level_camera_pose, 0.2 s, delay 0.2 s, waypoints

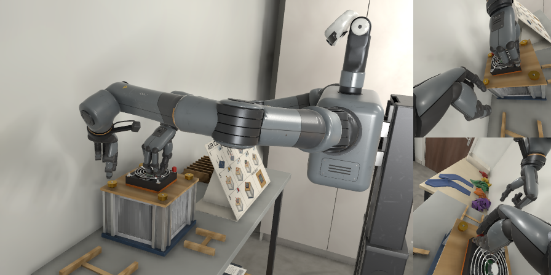R -118 451 1102, 1 100 0, -63 0 -78, 4, tips 17 36 123, 24 55 124, 6 58 124, -14 43 57. L -244 415 1010, 0 100 0, 17 0 -99, 19, tips 17 -21 124, 26 -71 126, 6 -44 75, -13 -41 66. Base. Camera 697, 2 29 96, 100 -6 0
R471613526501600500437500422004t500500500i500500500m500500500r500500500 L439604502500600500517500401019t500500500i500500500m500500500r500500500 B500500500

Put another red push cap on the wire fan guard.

R470616526500600500438500422000t502517494i499492497m500490496 L439604503500600500517500401020t501500500m500500499
